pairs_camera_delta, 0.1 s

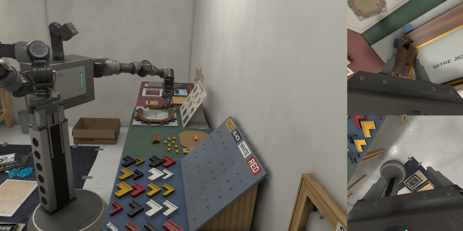R -510 30 1136, -5 93 37, -52 29 -80, 110. L -50 -89 2335, -4 93 36, -62 26 -74, 46. Base. Camera 1643, 5 -93 -37

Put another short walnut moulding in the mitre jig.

R: position x=+0 y=+1 z=-1 | L: position x=+1 y=+2 z=+12 rotation rx=+0.3 ry=+3.7 rz=+1.6 grip=-8 | base forward=+0 left=+0 turn_left=+0.0
